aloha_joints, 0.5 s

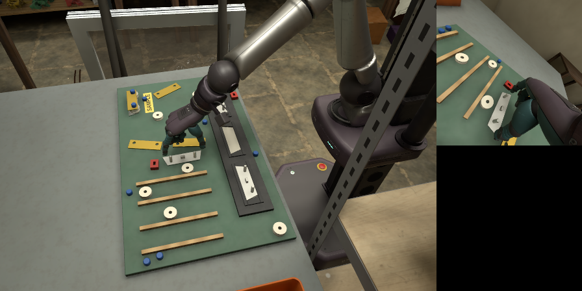R joints 12 25 24 97 -31 25 31, 610 74 59, 0 1 -100, 100 2 0, 61, tips 14 -5 124, 15 98 125, 6 43 74, -10 40 66, -22 39 59. Torso joints 507. Base. Camera 655 669 737, -15 -65 -75, -97 23 1
[0.202, 0.433, 0.417, 1.700, -0.550, 0.443, 0.536, 0.64, 0.014, -0.005, 0.124, 0.015, 0.098, 0.125, 0.006, 0.043, 0.074, -0.010, 0.040, 0.066, -0.022, 0.039, 0.059, 0.507, 0.000, 0.000, 0.000]

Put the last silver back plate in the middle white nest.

[0.135, 0.466, 0.352, 1.711, -0.613, 0.395, 0.609, 0.64, 0.015, -0.005, 0.124, 0.015, 0.099, 0.125, 0.006, 0.043, 0.074, -0.010, 0.040, 0.066, -0.022, 0.039, 0.059, 0.507, 0.000, 0.000, 0.000]
